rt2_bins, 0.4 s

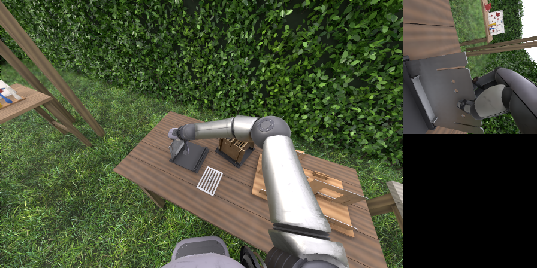R 600 79 939, 43 -7 -90, 35 93 9, 0, tips 12 32 104, 20 43 105, 4 42 105, -9 36 47. Base. Camera 130 -8 1496, 66 -6 -75, -9 -100 0

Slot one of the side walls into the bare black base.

0 128 127 141 128 128 128 222 128 120 129 128 136 129 128 137 129 128 128 129 128 128 128
